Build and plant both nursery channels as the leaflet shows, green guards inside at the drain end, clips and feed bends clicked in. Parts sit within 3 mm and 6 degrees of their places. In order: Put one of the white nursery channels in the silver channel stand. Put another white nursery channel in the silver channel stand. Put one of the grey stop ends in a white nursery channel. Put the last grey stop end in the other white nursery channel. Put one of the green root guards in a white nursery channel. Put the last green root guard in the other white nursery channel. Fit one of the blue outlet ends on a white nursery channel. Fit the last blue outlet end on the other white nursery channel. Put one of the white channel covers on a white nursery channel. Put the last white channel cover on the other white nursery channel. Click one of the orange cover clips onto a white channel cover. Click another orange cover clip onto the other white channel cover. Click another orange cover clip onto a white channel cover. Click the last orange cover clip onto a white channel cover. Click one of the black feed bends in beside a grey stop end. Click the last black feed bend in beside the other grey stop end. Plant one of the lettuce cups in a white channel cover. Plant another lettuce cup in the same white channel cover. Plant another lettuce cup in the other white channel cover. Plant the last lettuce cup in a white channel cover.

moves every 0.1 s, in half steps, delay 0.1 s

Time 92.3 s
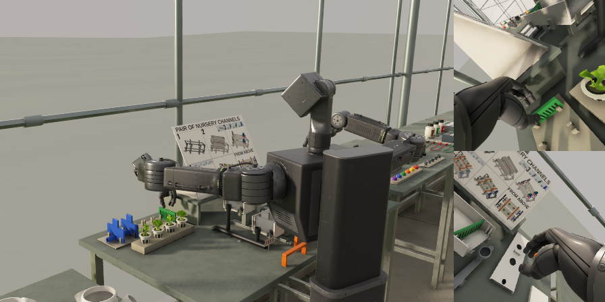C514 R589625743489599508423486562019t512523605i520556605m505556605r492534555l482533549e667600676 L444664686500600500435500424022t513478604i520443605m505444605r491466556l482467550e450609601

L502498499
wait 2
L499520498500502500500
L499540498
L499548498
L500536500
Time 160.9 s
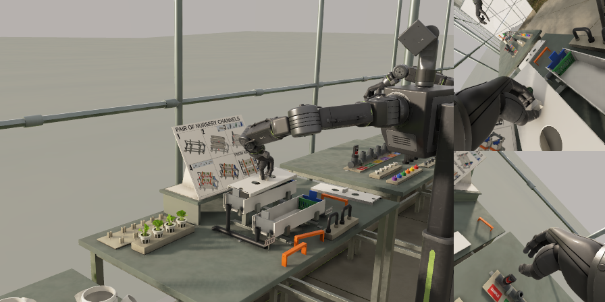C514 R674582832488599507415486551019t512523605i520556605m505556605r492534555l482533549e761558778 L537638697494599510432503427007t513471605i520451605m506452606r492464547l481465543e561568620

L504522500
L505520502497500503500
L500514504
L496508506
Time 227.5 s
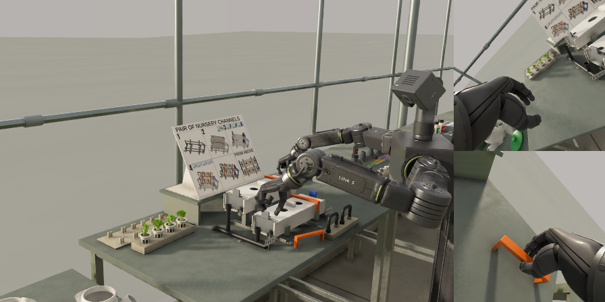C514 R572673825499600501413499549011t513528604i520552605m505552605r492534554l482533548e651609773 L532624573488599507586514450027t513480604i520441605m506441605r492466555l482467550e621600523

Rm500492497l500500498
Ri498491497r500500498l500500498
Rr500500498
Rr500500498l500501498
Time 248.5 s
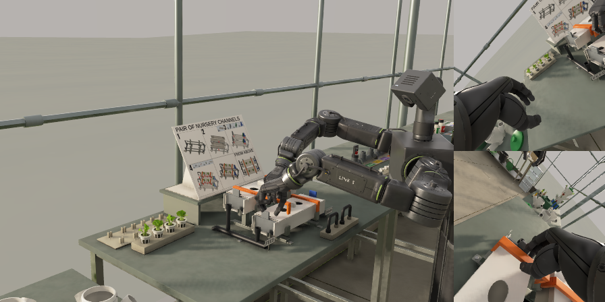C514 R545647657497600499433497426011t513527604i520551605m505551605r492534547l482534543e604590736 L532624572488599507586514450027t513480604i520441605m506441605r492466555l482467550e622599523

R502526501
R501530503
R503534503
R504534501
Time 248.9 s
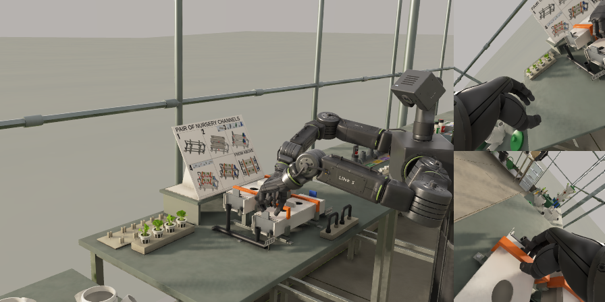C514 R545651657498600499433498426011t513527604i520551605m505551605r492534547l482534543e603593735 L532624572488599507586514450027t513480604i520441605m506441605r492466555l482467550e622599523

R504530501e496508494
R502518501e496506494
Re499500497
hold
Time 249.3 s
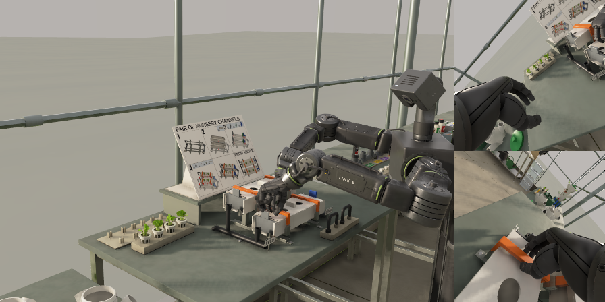C514 R545656657498600499433498426011t513527604i520551605m505551605r492534547l482534543e603595735 L532624572488599507586514450027t513480604i520441605m506441605r492466555l482467550e622599523

hold
R504498501
hold
Rt501508498i499496499m500497499r500501500
Rt499500500i500499500m500499500r500500499
Rt500499500i500501500m500501500r500499500
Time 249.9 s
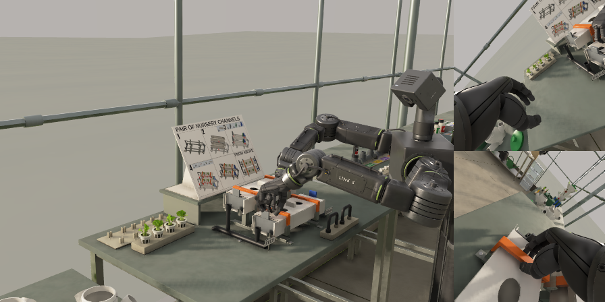C514 R545656657498600499433498426012t513526604i520551605m505551605r492535547l482534543e603594735 L532624572488599507586514450027t513480604i520441605m506441605r492466555l482467550e622599523

Rt500499500i500502500m500502500r500499500
Rt500499500i500503500m500502500
Rm500502500
R501494503
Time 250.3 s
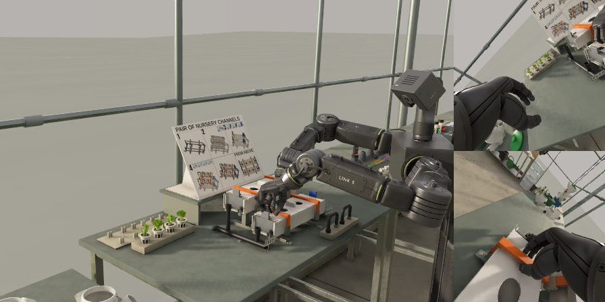C514 R545656657498600499433498426016t512525604i520554605m505554605r492534548l482534543e603594735 L532624572488599507586514450027t513480604i520441605m506441605r492466555l482467550e622599523

R503486503498496499500t500499500i500501500m500502500r500500502l500500501
R504480506i500501500r500500504l500499504
R508478507t500499500i500501500
R513482513t500499500i500501500
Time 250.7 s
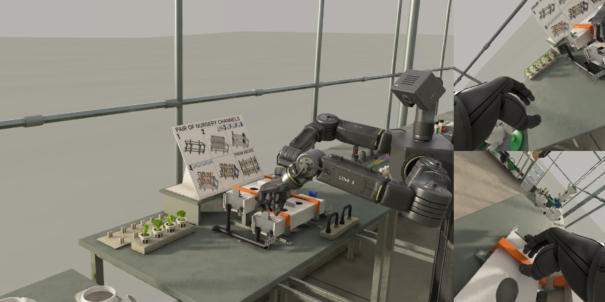C514 R545654658499600498434498425019t512524604i520555605m505556605r492534550l482533546e603594736 L532624572488599507586514450027t513480604i520441605m506441605r492466555l482467550e622599523

R519488519r500501503l500500501
R519498519l500500501
R514508515r500500503l501500501
R506516506l501500501
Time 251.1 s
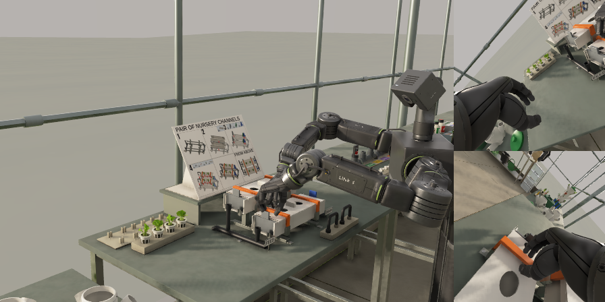C514 R547653660498600498434498425020t512523604i520556605m505556605r492535554l482533548e605593738 L532624572488599507586514450027t513480604i520441605m506441605r492466555l482467550e622599523

R503524503l500500501
R502526501l500500502
R504532501m500501501
R503536503i500503501
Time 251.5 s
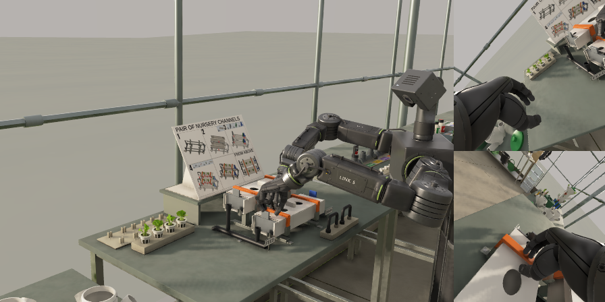C514 R548654660498600497434497425018t512523604i520554604m505554604r492534555l482533550e605594739 L533624572488599507586514450027t513480604i520441605m506441605r492466555l482467550e622599523

Rm500504502
R503526505i501505502m501505502
R504516506i501506503m501506503
R504504506
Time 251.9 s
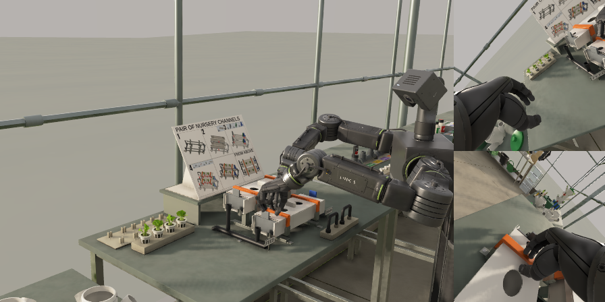C514 R547655660497600496434495425018t512523604i520553603m505554603r492534555l482533550e605595739 L533624572488599507586514450027t513480604i520441605m506441605r492466555l482467550e621599523

R505492504i501506503m501506503
R499488497e497484490
R492486487i500505502m500504502
R487490481i499500500
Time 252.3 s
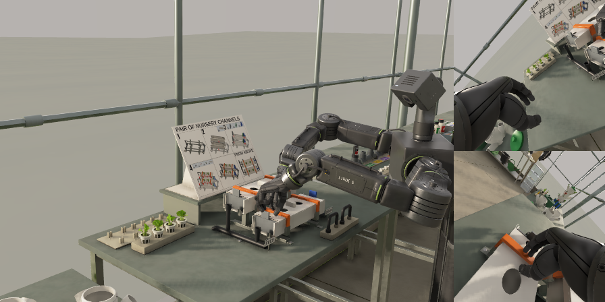C514 R547654660499600498434497425023t512523604i521559607m506559606r492534555l482533550e605595739 L532624573488599507586514450027t513480604i520441605m506441605r492466555l482467550e621599523

R489502483i499497499m499498499
R492514491m500497498
R497522497i500498499m500497499
R500518500
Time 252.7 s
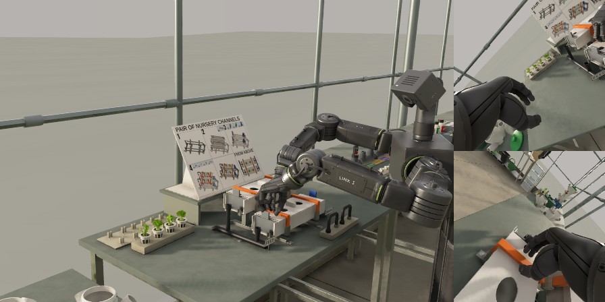C514 R545655657499600498434498425022t512523604i520557606m505557605r492534555l482533550e603594736 L532624572488599507586514450027t513480604i520441605m506441605r492466555l482467550e622599523

R502512501500500500500m500499500
hold
hold
hold
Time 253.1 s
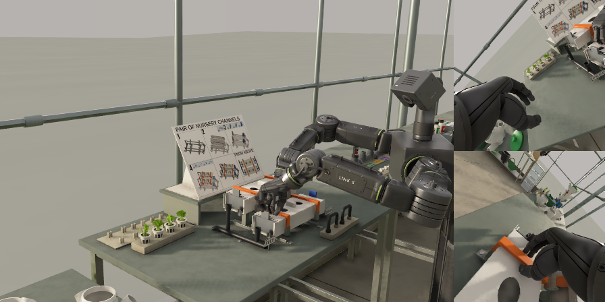C514 R545657657499600498434498425021t512523604i520556605m505556606r492534555l482533550e603595735 L532624572488599507586514450027t513480604i520441605m506441605r492466555l482467550e622599523

Rt500501501i500497500m500497500
Rt500504501i500495500m500494500
Rt500504500i500495500
Rt500504500m500498500
Rt501508498i500496499m500496498l500500499
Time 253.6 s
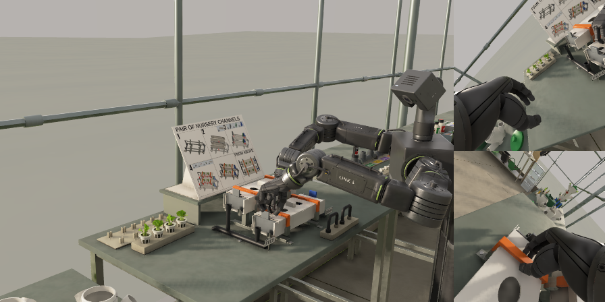C514 R545657657499600498434498425014t512525605i520552606m505552606r492534555l482533550e603595735 L532624572488599507586514450027t513480604i520441605m506441605r492466555l482467550e622599523

Rt502518494i499492497m499492496r500500498l500500498
Rt503526488i498487495m499488494l501500498
Rt503524489i498488495r500500498l501500498
Rt503525489i498486495m499487494r500500498l501500498
Rt503526488m499486493r500500498
Ri497486494r500500498l500500498
Rt503525489i497487495m500487494r500500498l500500498
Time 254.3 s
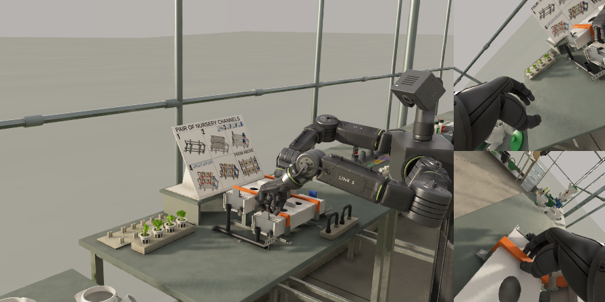C514 R545657657499600498434498425010t512528604i520551605m504551605r492534551l483533546e603595735 L532624572488599507586514450027t513480604i520441605m506441605r492466555l482467550e622599523

Rt503524490m501488495r500500498
R503496503t503523491i499488496m501489495r500500498l500500498
R503494503t502522491r500501498l500501498
R504492501t502521492i499489496m499490495
Rt501519493i498490496m498491496
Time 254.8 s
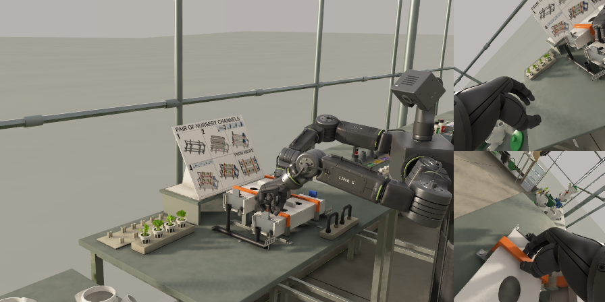C514 R545657657499600498434498425010t513528604i520551605m506551605r492534549l482533544e603595735 L532624572488599507586514450027t513480604i520441605m506441605r492466555l482467550e622599523

Rt501517493r499501499l500501499
R504494501t501516494i498491497m499492497
hold
Rt502519493i499489496m500490495r500501499
hold
Ri498489496
Rt501515495i498492497m499493497
Rt500505498i499497499m500498499
R504496501t500499500i500501500m500501500
Rt500499500i500501500m500501500
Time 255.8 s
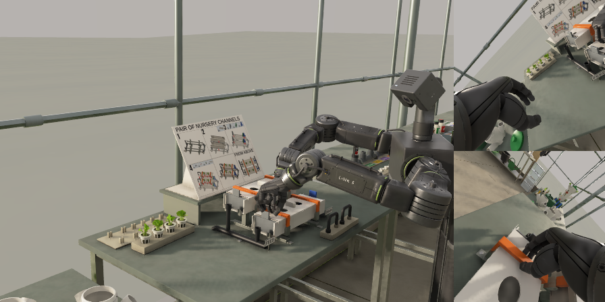C514 R545656657499600498434498425012t513527604i520552605m506551606r492536547l482535542e603595735 L532624572488599507586514450027t513480604i520441605m506441605r492466555l482467550e622599523

Rt500499500i500502500m500502500
Rt500498500i500502500m500502500
R501500503t500495500i500505500m500505500r500499501l500500501
Rt500494500i500505500m500506500l500499503
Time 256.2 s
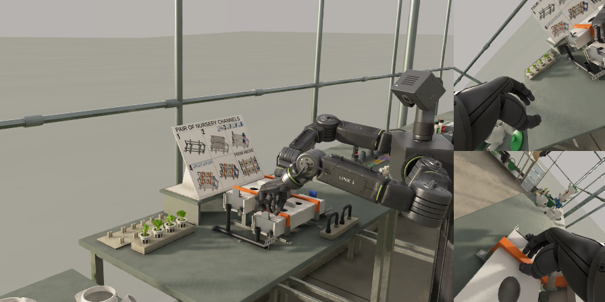C514 R545656657499600498434498425016t512525604i520554606m506554606r492536547l482535542e603595735 L532624572488599507586514450027t513480604i520441605m506441605r492466555l482467550e622599523

Rt500496500r500498505l500498505
Rr500499504l500499503
hold
R503482503r500500502l501500501 L511498518t500502500i500499500m499498500
